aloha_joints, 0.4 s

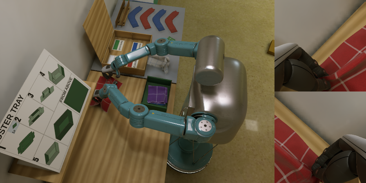R joints 81 17 -77 59 44 -59 49, 699 -131 57, 1 0 -100, 100 -1 1, 0, tips 14 47 121, 22 52 124, 4 54 125. L joints 97 4 -115 49 70 -46 62, 700 58 58, 1 0 -100, -100 1 -1, 0, tips 15 -37 125, 22 -49 125, 2 -47 125. Torso joints 253. Base. Camera 283 638 1256, 13 -50 -85, -97 -25 0
[1.693, 0.062, -2.006, 0.848, 1.220, -0.800, 1.084, 0.00, 0.015, -0.037, 0.125, 0.022, -0.049, 0.125, 0.002, -0.047, 0.125, 1.411, 0.299, -1.350, 1.022, 0.761, -1.030, 0.853, 0.00, 0.014, 0.047, 0.121, 0.022, 0.052, 0.124, 0.004, 0.054, 0.125, 0.253, 0.000, 0.000, 0.000]

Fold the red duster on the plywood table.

[1.764, 0.125, -2.001, 1.007, 1.184, -0.849, 1.167, 0.00, 0.019, -0.071, 0.110, 0.019, -0.030, 0.116, 0.005, -0.038, 0.120, 1.446, 0.358, -1.359, 1.152, 0.779, -1.099, 0.901, 0.00, 0.018, 0.066, 0.112, 0.020, 0.038, 0.117, 0.005, 0.046, 0.121, 0.253, 0.000, 0.000, 0.000]
